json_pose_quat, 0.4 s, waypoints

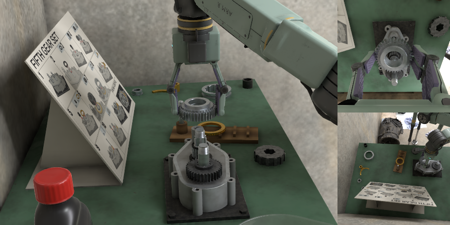R 602 177 149, 1 0 -100, -89 -47 -1, 73. Base. Camera 218 1015 527, 43 -81 -39, -89 -45 -5
{"arm": {"position": [0.602, 0.177, 0.149], "rotation": [0.002, -0.856, 0.517, -0.003], "gripper": 0.073}, "base": [0.000, 0.000, 0.000]}

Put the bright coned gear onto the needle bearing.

{"arm": {"position": [0.584, 0.212, 0.145], "rotation": [0.001, -0.847, 0.531, -0.001], "gripper": 0.065}}
